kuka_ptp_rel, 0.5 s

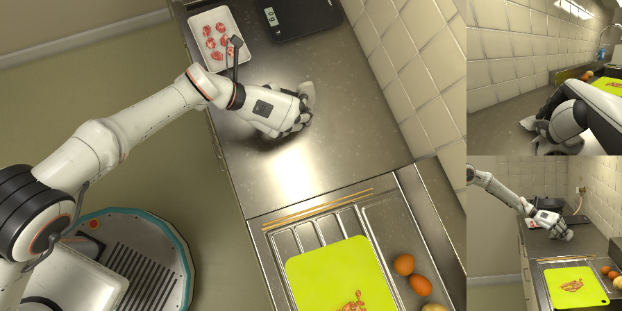R joints -82 51 77 111 -58 -1, 359 780 50, 30 58 -75, 95 -21 22, 4, tips 21 48 177, 31 71 178, 5 75 180, -18 75 171, -39 73 155. Torso joints 503. Camera 367 397 873, -11 21 -97, 89 45 -1

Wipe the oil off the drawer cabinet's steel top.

PTP_REL {A1 -3.30, A2 -10.18, A3 10.74, A4 -2.30, A5 2.45, A6 -0.95}
GRIP(0.0)
